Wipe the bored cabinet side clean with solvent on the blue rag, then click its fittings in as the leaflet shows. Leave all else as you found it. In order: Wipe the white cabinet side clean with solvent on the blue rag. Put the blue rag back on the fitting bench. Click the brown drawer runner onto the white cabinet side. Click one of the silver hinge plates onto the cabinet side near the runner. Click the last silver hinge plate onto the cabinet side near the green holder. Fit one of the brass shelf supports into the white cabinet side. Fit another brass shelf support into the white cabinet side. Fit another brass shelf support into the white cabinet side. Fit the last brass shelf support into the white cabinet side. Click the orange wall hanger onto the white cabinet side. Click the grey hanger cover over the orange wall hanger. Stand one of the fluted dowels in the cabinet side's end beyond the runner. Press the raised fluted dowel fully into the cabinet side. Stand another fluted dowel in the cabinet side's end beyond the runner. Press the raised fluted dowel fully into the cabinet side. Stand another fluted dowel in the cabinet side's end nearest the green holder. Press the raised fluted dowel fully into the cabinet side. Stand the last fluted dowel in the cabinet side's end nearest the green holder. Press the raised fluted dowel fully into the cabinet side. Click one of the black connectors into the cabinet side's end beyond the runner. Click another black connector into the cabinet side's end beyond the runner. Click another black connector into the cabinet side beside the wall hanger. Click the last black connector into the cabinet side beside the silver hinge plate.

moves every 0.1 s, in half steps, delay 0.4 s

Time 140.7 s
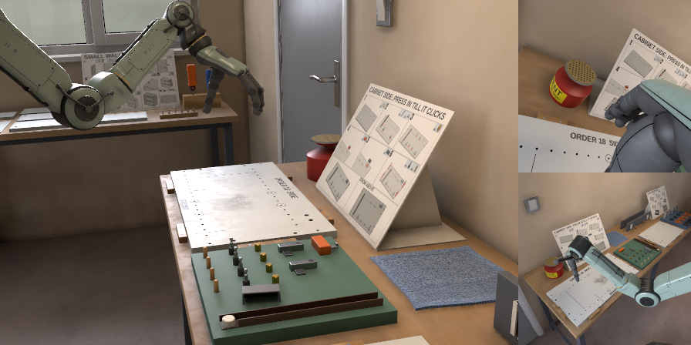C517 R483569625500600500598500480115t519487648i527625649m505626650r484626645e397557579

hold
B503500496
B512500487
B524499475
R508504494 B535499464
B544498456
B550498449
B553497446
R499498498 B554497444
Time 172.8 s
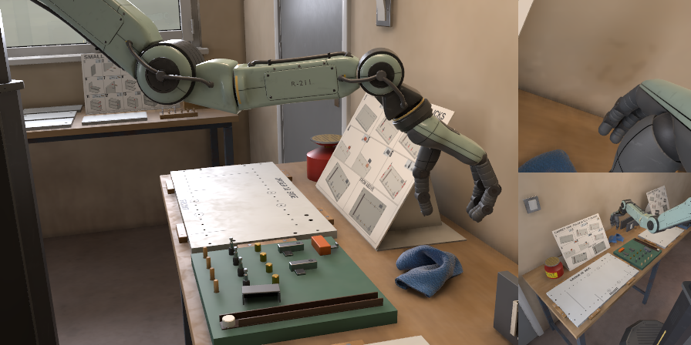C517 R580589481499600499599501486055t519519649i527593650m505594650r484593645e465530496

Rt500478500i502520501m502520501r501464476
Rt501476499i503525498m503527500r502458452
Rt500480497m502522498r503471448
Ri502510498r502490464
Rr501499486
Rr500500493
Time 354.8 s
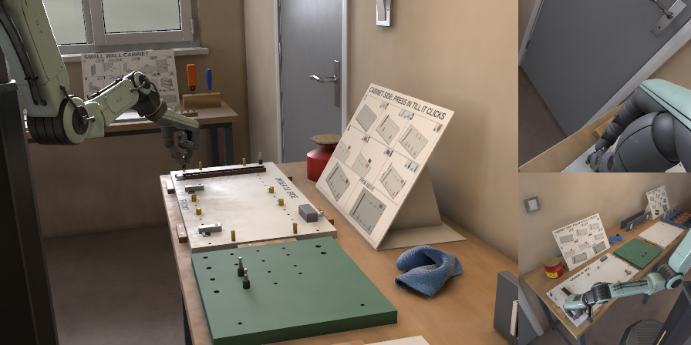C517 R445609647506600505579492561000t520547648i522567650m508554576r487551567e399557539

R498532497
R499534496
R498530494t500506499i501494498r500500501
R499528496t500505499m500499502r500499502
R502512499i501494498m500499503r500499503
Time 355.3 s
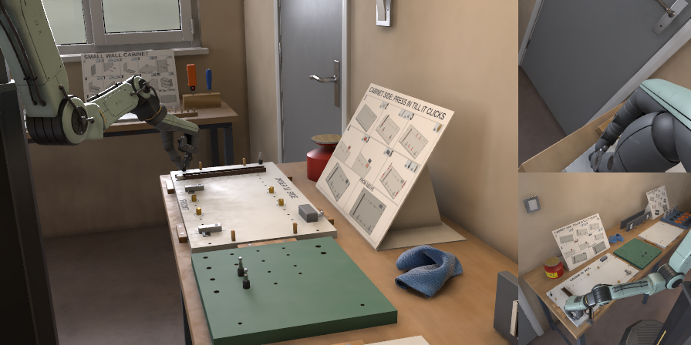C517 R445612647506600505579492561000t520547648i522567650m508554576r487551567e399557539

R503498501
R501496502m500500502r500500503
hold
Rt501508498i501493498r499500500
Rt501509497i502492497m500500499r500500498
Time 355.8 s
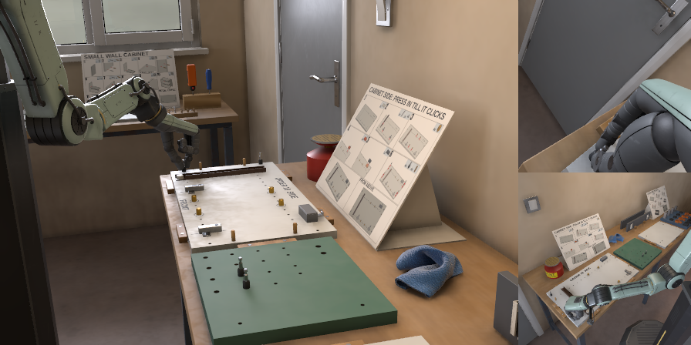C517 R445611647506600505579492561000t520547648i522568650m508553578r487550569e399557539

Rt500507498i501493498
R500498500t500502499i500498499r500500501
R500496500t500499500i500501500m500500501r500500502
Ri500501500m500500501
Rt500499500i500501500
R500496500t500499500
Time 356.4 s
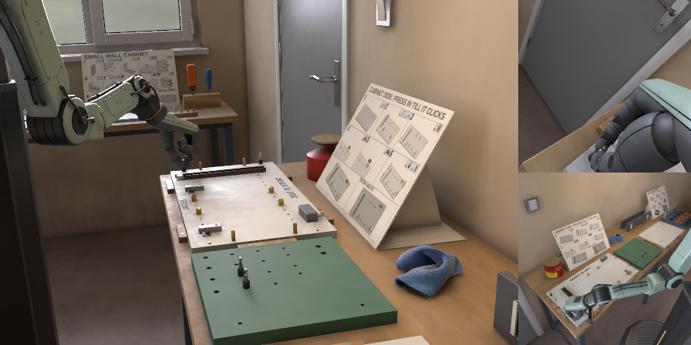C517 R445611647506600505579492561000t520547648i522567650m508553579r486550570e399557539

R500492500t500497500i499503500
R502474499t500494500i499505500m500500502r500499502
R504454495i499505500r500498505
R517444472500492500500t500496500m500500503r500499506
R533448442500482500500m500500503r500499505
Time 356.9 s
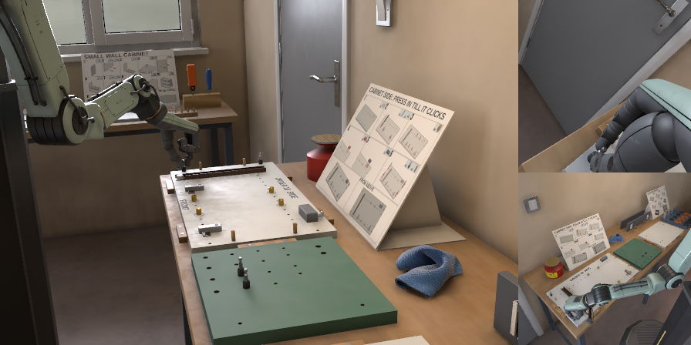C517 R445610647506600505579492561000t519545648i522569650m508553580r486551572e399557539

R545468421498476501500t500499500
R549488411498476501500m500500503r500500502
R545500406500480500500r500500501
R540502403500484500500m500500503
R536500403500490500500m500500503
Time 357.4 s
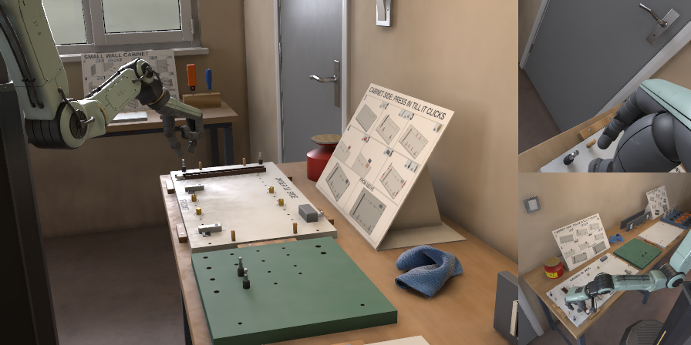C517 R449599641506600506575492566006t519538648i521574650m508553583r486549578e400559534

R530500402499494498500
R529502400m500500502
R529502400
R526502400
R525502401
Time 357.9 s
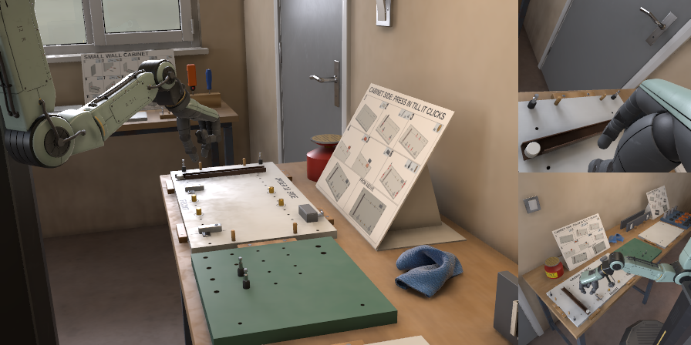C517 R461597615505600507562492578006t519538648i521575650m508553587r487548580e396562515

R525500401
R526500400498500501500
R526502400
R528502402
R528502402
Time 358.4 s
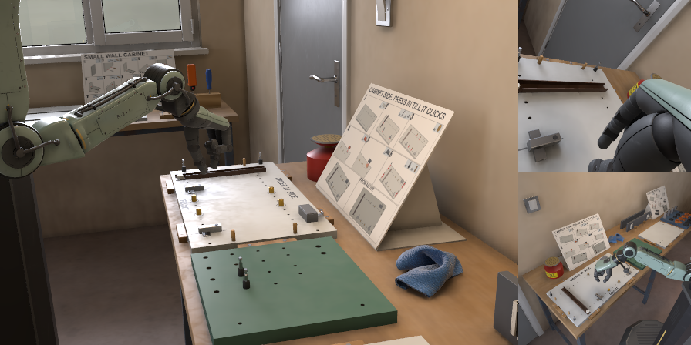C517 R469597587505600507561491579006t519538648i521575650m508553589r487548580e386562504

R526502400
R526502400
R528502399
R528502399
R528502399
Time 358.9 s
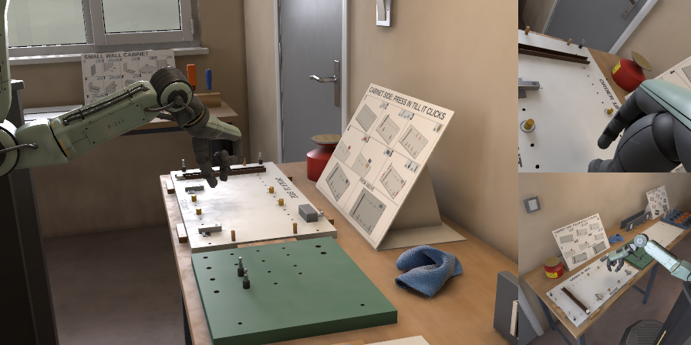C517 R477597559505600508560491579006t519538648i521575650m508553589r487548580e379562504

R526502400
R526500400498502501500
R524502399498506501500
R521502396497508502500
R517500397497510502500
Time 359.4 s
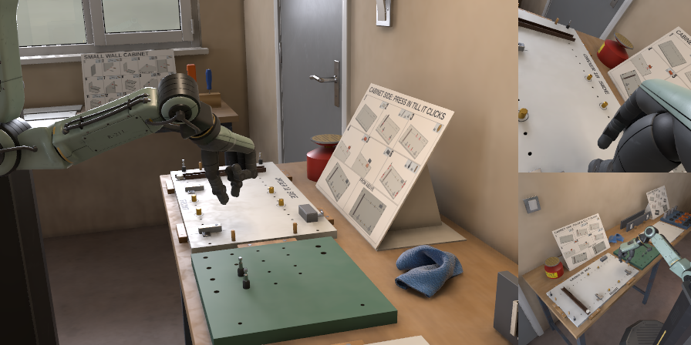C517 R484597531505600508560491579006t519538648i521575650m508553589r487548580e384562509

R513500397497516502500
R507502396497522502500
R502500400498526501500
R497504420498522501500
R498506443497516502500
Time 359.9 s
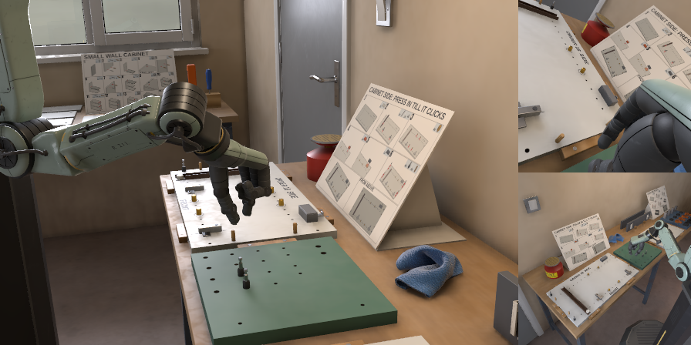C517 R491597503506600508565490576006t519538648i521575650m508553589r487548580e395563506

R500504471497510502500
R502502492
hold
hold
R498522501
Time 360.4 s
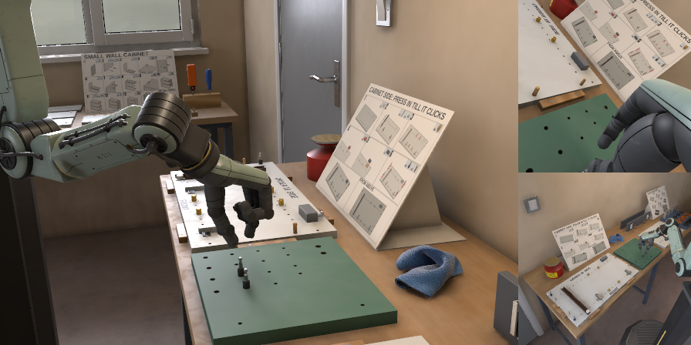C517 R491598479507600506578491562006t519538648i521575650m508553589r487548580e399562502

R497544502
R497548502
R500542500
R500524500
R500506500
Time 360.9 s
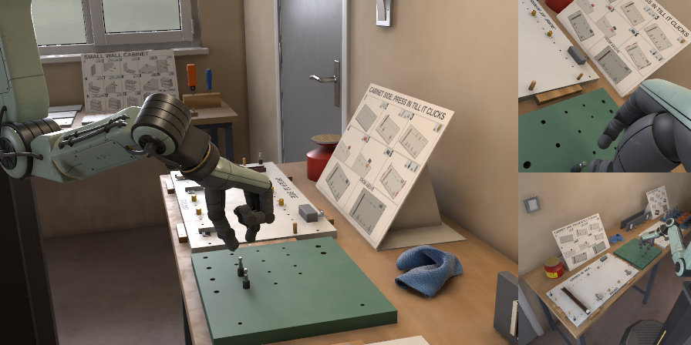C517 R491600478507600505579492561006t519538648i521575650m508553589r487548580e398562502

R500500500500500500500
hold
Rt500501500i500499500
R500500500t500504500i500496500
R500502500
Rt500504500i501496500
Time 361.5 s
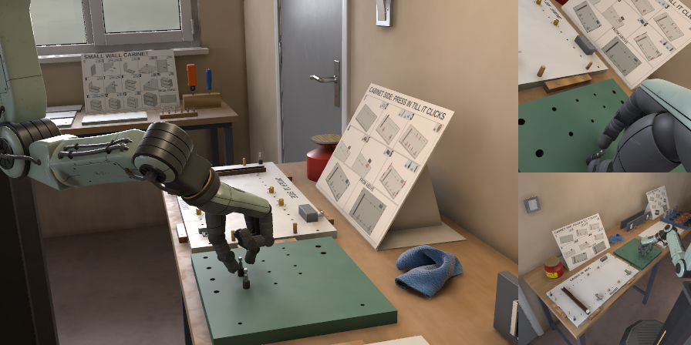C517 R491609478506600505579492561006t519538648i521575650m508553589r487548580e397562503

R500502500t500504500i501496500
Ri501496500
Rt500504500i500496500
Rt500504500i500495500
Rt500501499i500498499
Rt501505498i501495498m500500498r500500498
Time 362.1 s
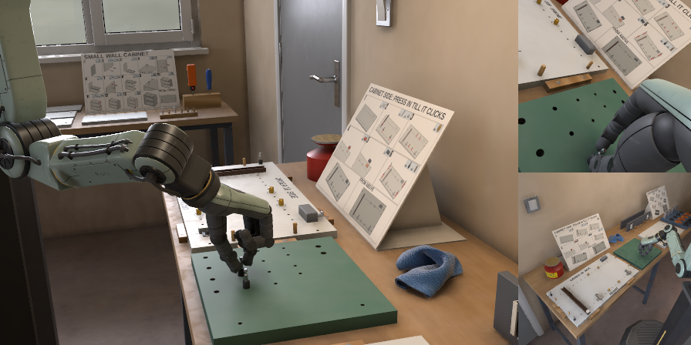C517 R491609478506600505579492561000t520544648i522569650m508553589r487548580e397562503

Rt501509497i501492497m500500496r500500496
Rt501510497i501492497
Ri501491497m500500496r500500496
R500498500m500500496r500500497
R500488500m500500496r500500497
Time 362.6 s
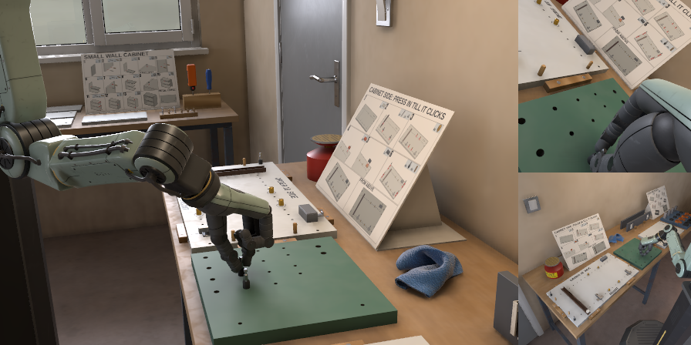C517 R491609478506600505579492561000t519545648i522566650m508553588r487548578e397562503

R503476501m500500496r500501497
R503458501
R504444507m500500497r500501497
R523448530m500500497r500501497
R544460555
